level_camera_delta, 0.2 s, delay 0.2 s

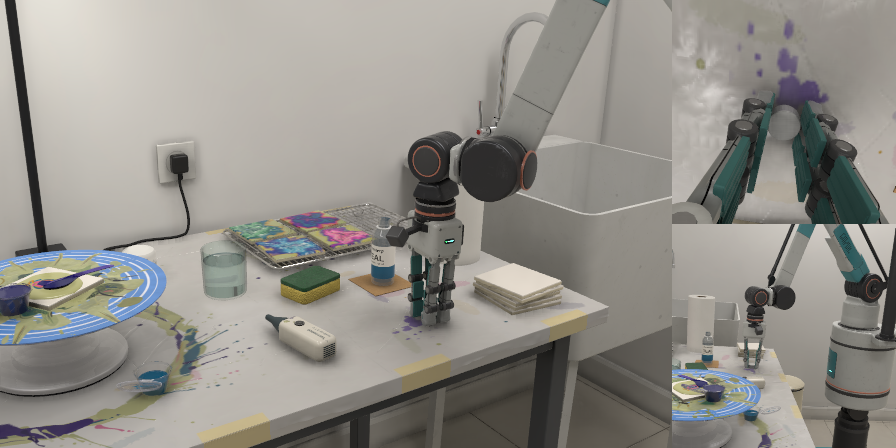R 157 509 1094, 0 100 0, -44 0 90, 25. Camera 534, 0 32 95, 100 0 0

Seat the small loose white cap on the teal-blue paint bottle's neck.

R500500500500500500475
